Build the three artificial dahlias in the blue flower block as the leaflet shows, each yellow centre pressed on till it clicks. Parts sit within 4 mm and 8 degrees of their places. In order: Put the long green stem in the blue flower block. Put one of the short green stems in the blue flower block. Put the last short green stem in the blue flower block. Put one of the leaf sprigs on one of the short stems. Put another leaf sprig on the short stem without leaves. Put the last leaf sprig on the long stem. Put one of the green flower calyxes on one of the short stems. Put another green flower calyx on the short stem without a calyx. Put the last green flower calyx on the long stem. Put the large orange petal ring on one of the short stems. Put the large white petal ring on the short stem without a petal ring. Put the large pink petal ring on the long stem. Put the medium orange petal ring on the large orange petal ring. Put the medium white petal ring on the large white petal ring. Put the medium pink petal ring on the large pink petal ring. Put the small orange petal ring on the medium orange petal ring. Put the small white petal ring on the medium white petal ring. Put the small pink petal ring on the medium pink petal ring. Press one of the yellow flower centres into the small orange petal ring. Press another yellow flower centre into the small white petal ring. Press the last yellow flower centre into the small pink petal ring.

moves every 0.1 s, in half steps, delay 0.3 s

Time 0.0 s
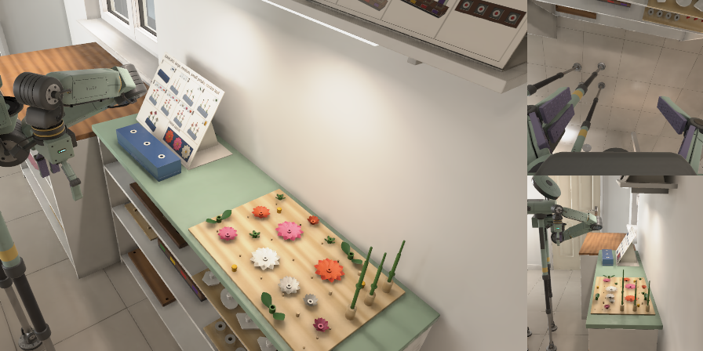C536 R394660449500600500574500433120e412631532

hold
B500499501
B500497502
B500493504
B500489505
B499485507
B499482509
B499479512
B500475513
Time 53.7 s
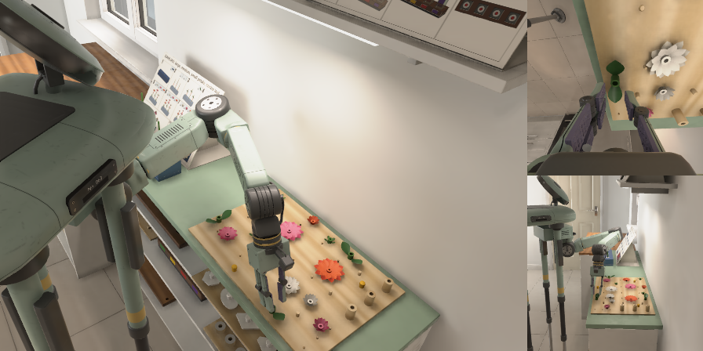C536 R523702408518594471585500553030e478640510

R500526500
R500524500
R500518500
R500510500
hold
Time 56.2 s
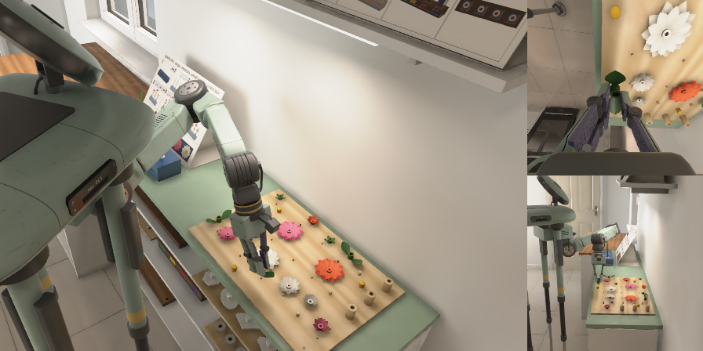C536 R511688426526594477567500574015e459635523

R447466581500462503500
R448468579500462503500
R447466581502462501500
R447466581500462500500
R447466584500462500500e396514511
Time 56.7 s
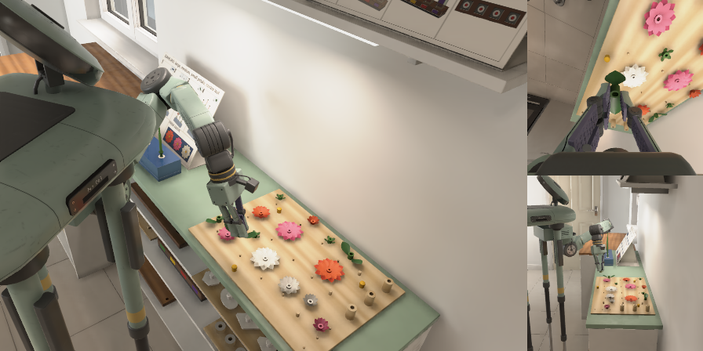C536 R497679447532594487537500593015e432632533

R445468582500462503500e400518506
R443468583500462503500
R440470580500462503500
R438474579502462501500e386506476
R431478581502460501500
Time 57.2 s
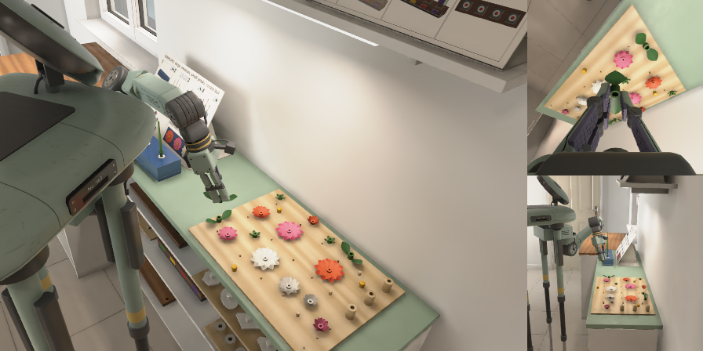C536 R484670467535594497507501600015e409635535

R427480580502462501500
R427484577499464502500
R425486578499462502500e392522447
R424488577502460501500e383498421
R421488577502460501500e390498414
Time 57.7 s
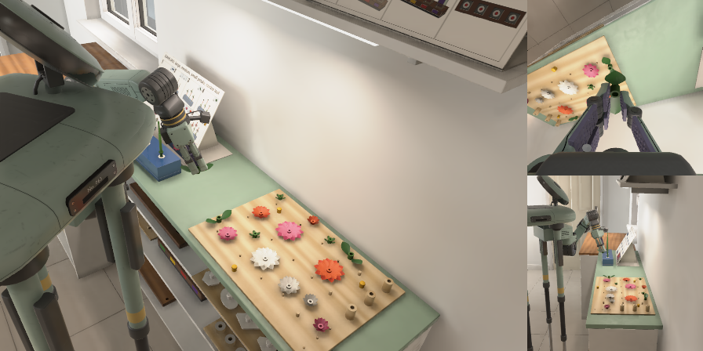C536 R464664490533594510469501595015e373643528

R421488577502462501500e402494406
R424490577500464500500e421498411
R422490578502462501500e430488406
R425490575502462501500e447494423
R425490575502462501500e459486425
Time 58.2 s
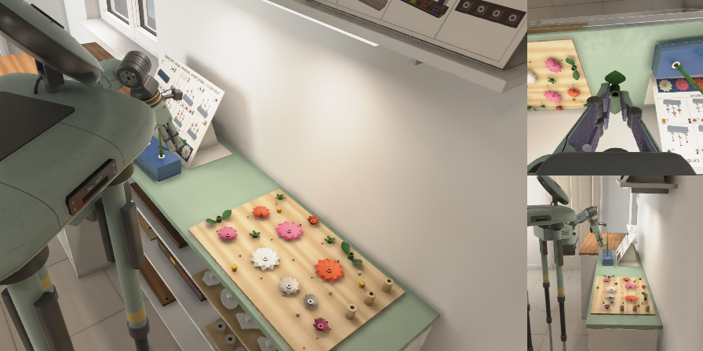C536 R443661511527594521438501578015e346643505

R422490578500462500500e467478425
R424488577502462501500
R425490578502462501500
R427492580502462501500
R428492581502462501500
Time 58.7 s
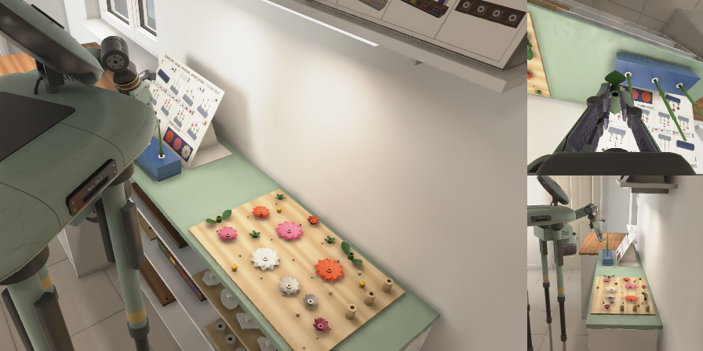C536 R425658529519594528417501555015e336641489

R432490586502462501500
R440490591502462501500
R452492599502462501500
R465494602503462500500
R475496603504462501500
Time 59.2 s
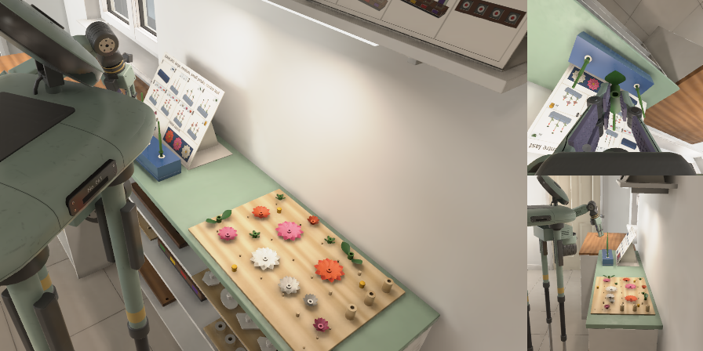C536 R405656551508594532403501523015e335638483

R481500602503466503500e537490561
R489512593502478501500e532510561
R495524577
R497528547
R502526520503500500500
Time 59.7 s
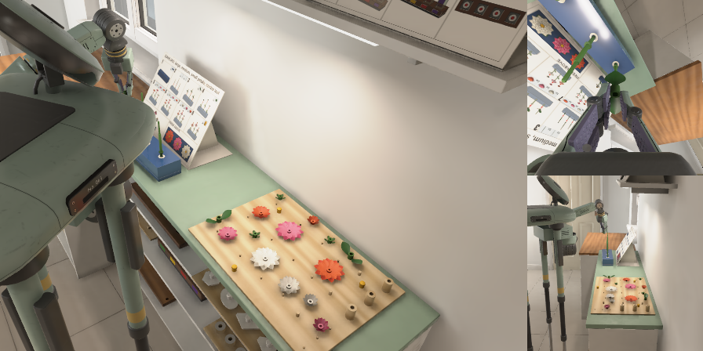C536 R397655578497594533400500491015e342632494

R503516505
hold
hold
hold
R500508500
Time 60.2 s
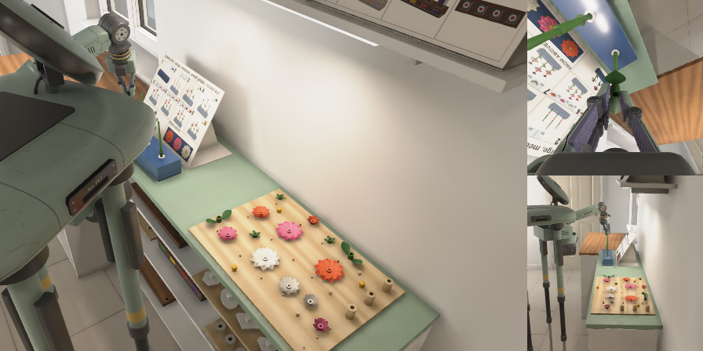C536 R396660586496594534401500489015e345635500

R498516499
R498526499
R500534500
R500538500
R500538500
R500532500
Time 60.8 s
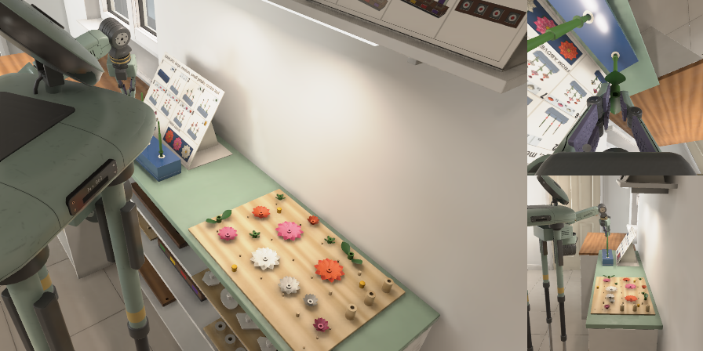C536 R396666586496594534401500489015e344638499

R500522500
R500510500
hold
hold
R500502500
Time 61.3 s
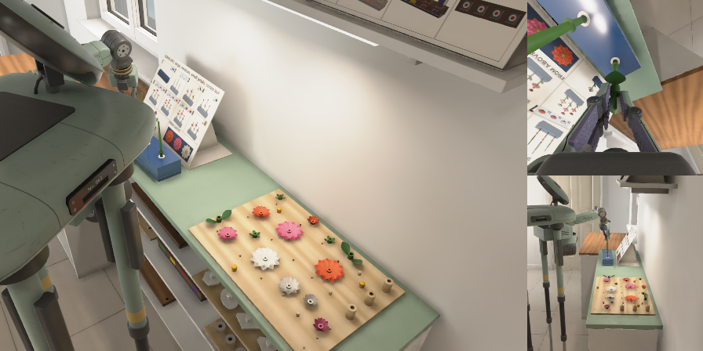C536 R396673586497594534401500489015e342641499

R502506501
R502510501
R502510501
R500506500
hold
hold
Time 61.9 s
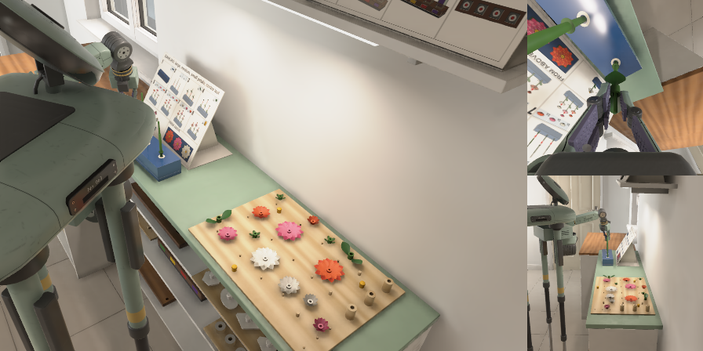C536 R396674586497594534401500489015e342642499

hold
R500512500
R500528500
R500544500
R500552500
R500552500
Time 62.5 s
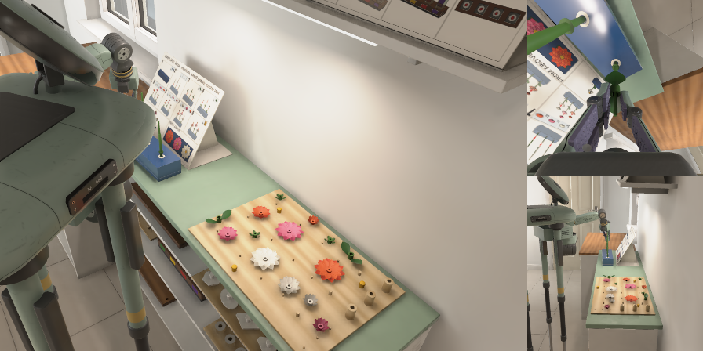C536 R396676586497594534401500489015e341643499

R500546500
R500534500
R498520499
R500510500
R500504500500500500515
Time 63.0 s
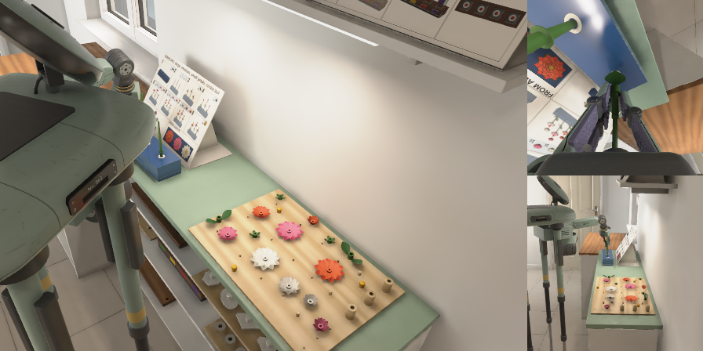C536 R396689586497594534401500489015e340649499

hold
hold
hold
hold
hold
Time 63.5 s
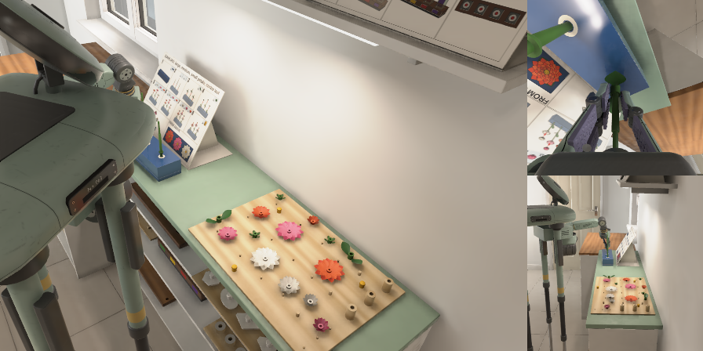C536 R396691586496594534401500489020e339650499

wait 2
R500480500
R500458500
R501428498
R500406500
R503396500
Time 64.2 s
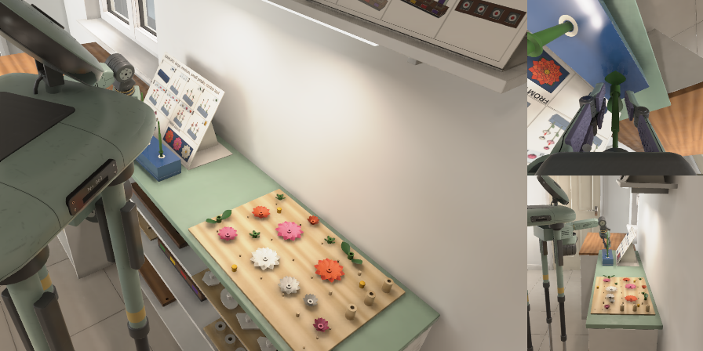C536 R396688586497594534401500489030e340648499

R508402497
R532424490500508500500e522468514
R558450481500518500500
R576478476499528502500
R587492469500534503500
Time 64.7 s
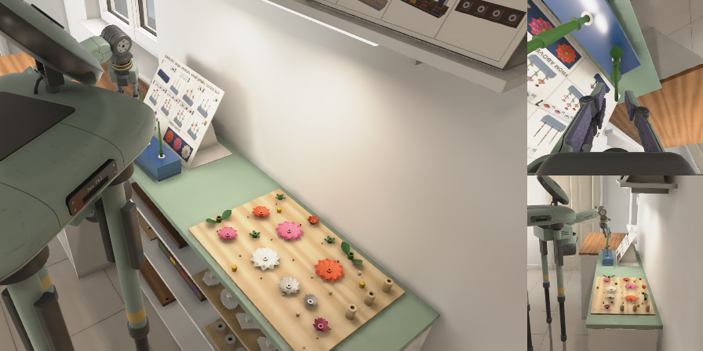C536 R398664585497594534401500490030e345636500

R589502463500538503500
R589508460500540500500
R586512455500538500500
R584516445499538502500
R582518441499538502500
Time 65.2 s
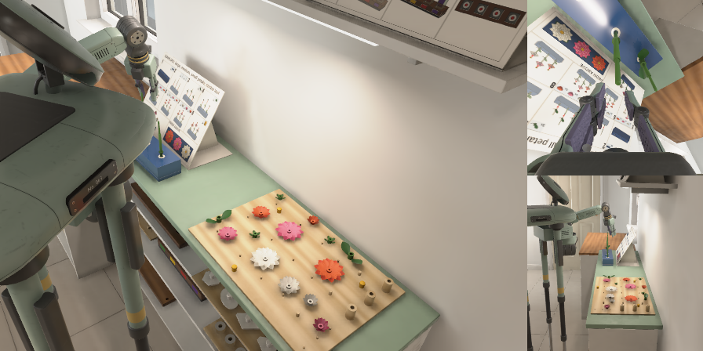C536 R419659577505594534402498519030e350635506

R583520437500538500500
R581520435500538500500
R579520436500540500500
R579520436500540500500e530516533
R580520434499538502500e536514538
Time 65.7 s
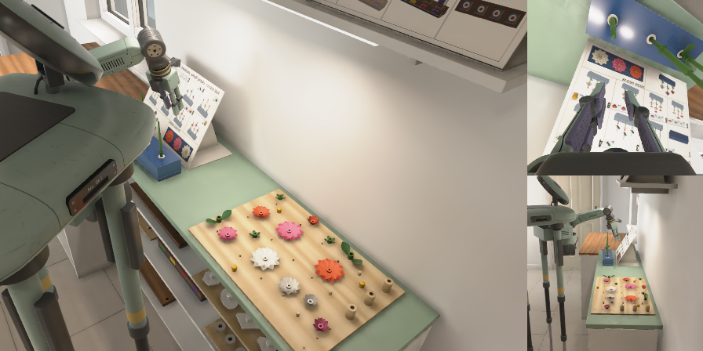C536 R440664564514594531413497549030e353636510

R581520433499538502500
R580518434500538500500
R579518436500538500500
R581520433500538500500
R583522434500538500500
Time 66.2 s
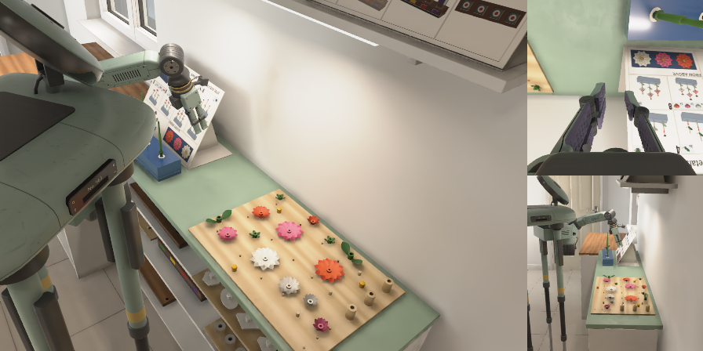C536 R463669544524594524438496579030e364639521

R581520435500538500500
R581520435500538500500
R580520434500538500500
R583520434501540498500
R580518437501538498500
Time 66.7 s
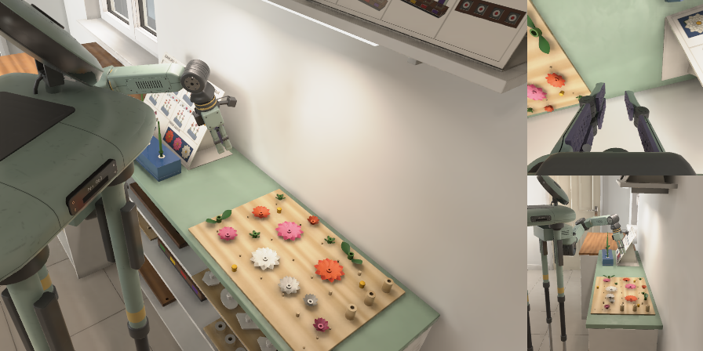C536 R483674528529594516467495594030e378638529

R580518437501538498500e592512521
R584518435501540498500
R584518435501540498500
R580518437501538498500
R582518438501538498500
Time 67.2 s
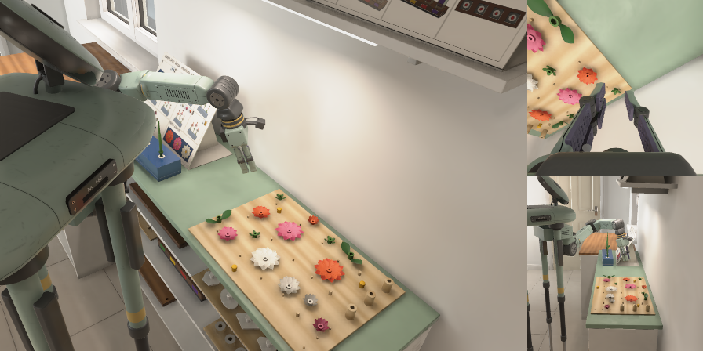C536 R505680511532594506502494600030e401639536

R582518438501538498500
R580516440501536498500
R582516438501538498500
R582516438501538498500
R579518438501538498500
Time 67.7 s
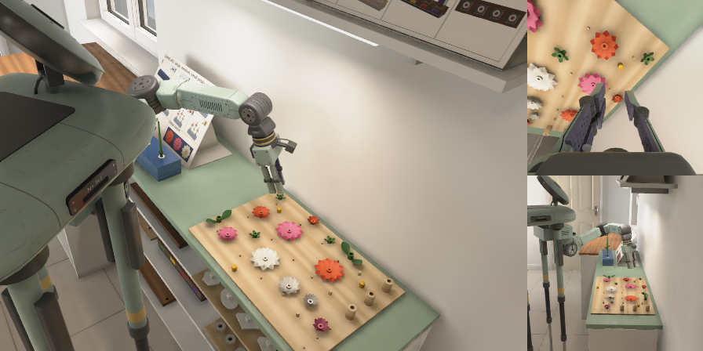C536 R530685492532594494541492591030e433642536

R580516437501538498500
R582518438501538498500
R580516440500538497500
R578518443500538497500
R578520443501538496500
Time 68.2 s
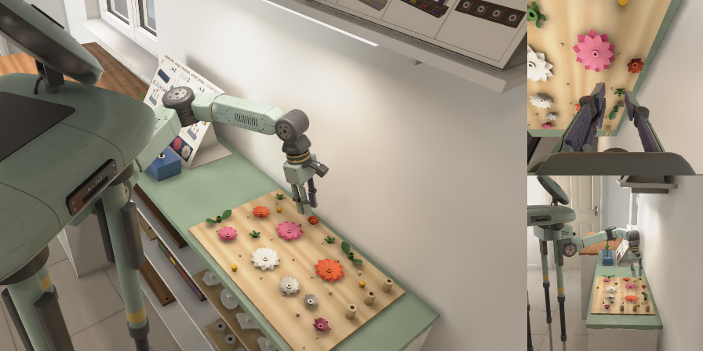C536 R549689477528595485567492573030e454646529

R576522444501536496500
R570530452500522497500
R557536462501508498500
R534534479
R514528493
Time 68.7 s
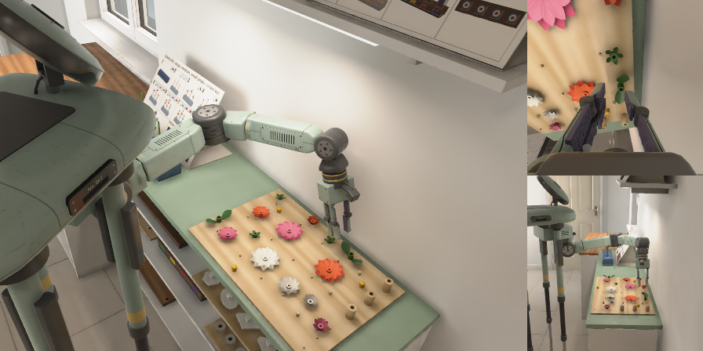C536 R570694460523594476589490545030e476651515

R503516503
hold
hold
hold
R497510500
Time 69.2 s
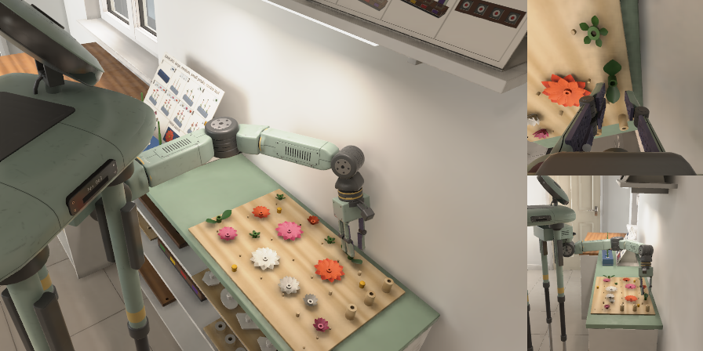C536 R578702455522594476590490542030e484655508

R497522500497500500500
R497528500
R499524502
R500516500
R500510500
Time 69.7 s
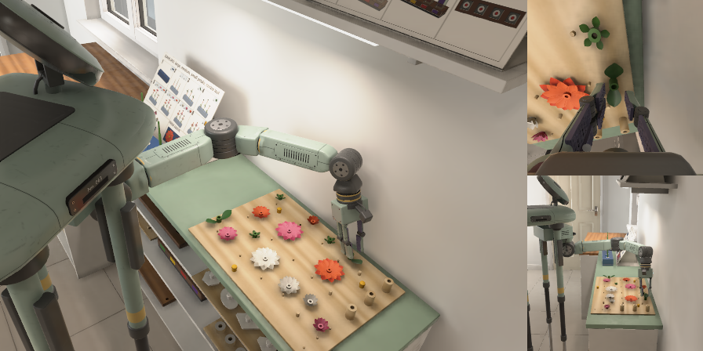C536 R578706455522594475590490542030e483657509

hold
hold
R500500500500500500470
hold
hold
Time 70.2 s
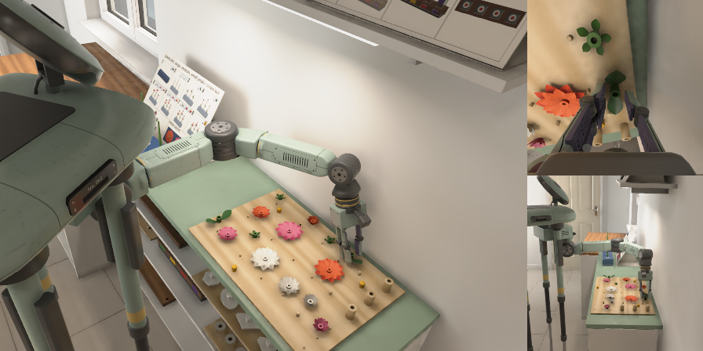C536 R578709455522594475590490542030e483659509

hold
hold
hold
hold
hold
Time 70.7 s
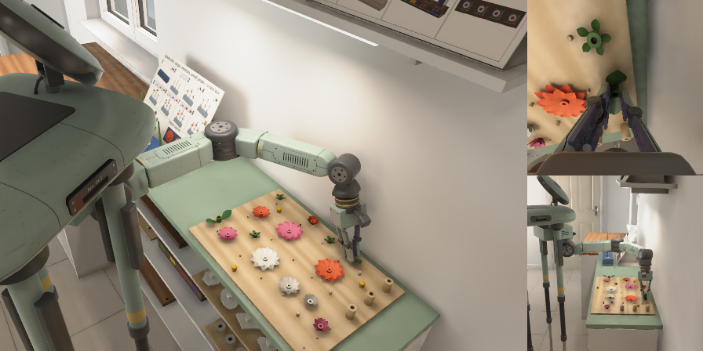C536 R578709455522594475590490542016e483659509

hold
hold
R500480500
R499462502
R487448510500496500500
R472444518500490500500
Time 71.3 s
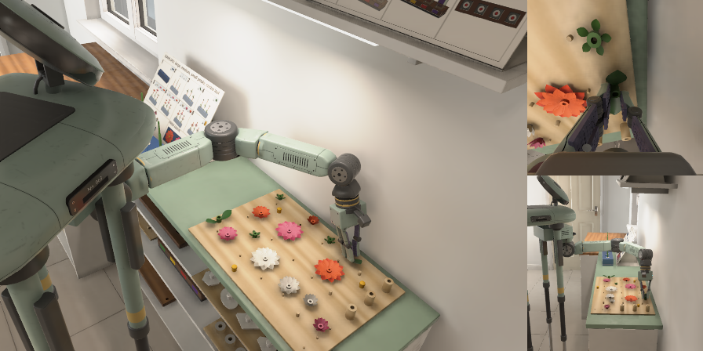C536 R578707455522594474590490542015e483658509

R459452526500480500500e463474534
R451466532502470501500e456478539
R446474535500464503500
R439476537499462502500
R437480540499462502500
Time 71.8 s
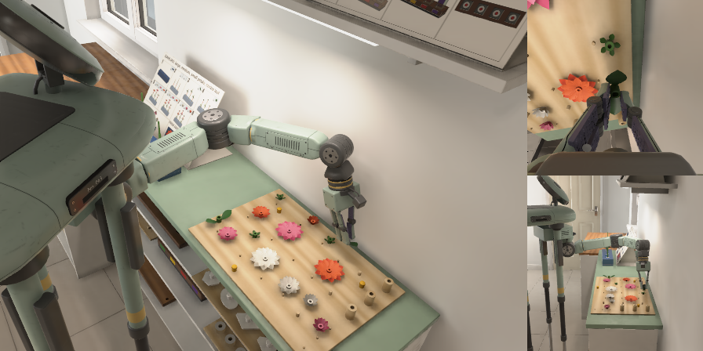C536 R570695460526594479583489555015e475651516

R435480542499462502500
R437480540499464502500
R437480540502464501500
R435482542500464503500
R437482543499462502500
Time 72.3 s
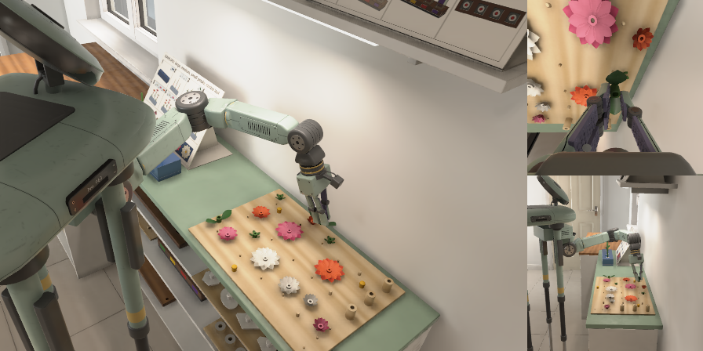C536 R553689471532594488559490580015e458644527

R438482542499464502500
R435480542502462501500
R435480542500464503500
R435480545499464502500
R437482543499464502500e435484508
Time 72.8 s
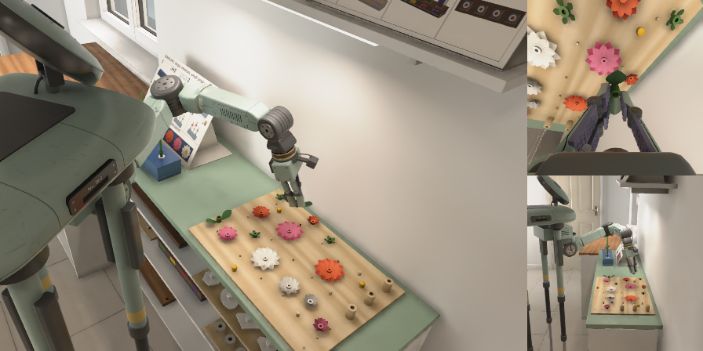C536 R537684481534594498532490594015e443638532

R435480542502462501500e444500510
R435480542502462501500e450514512
R437480543499462502500e447506507
R437482543499464502500
R435480542500464503500
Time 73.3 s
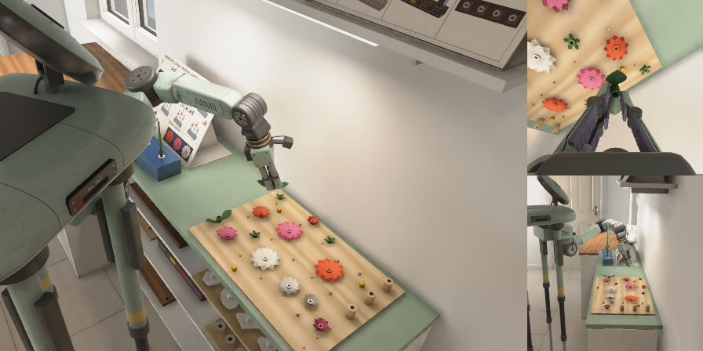C536 R518678494532594511494490599015e423634535

R434480543502462501500
R435482542500464500500
R432482542499462502500
R434482541499464502500
R432480542500462503500e442492485
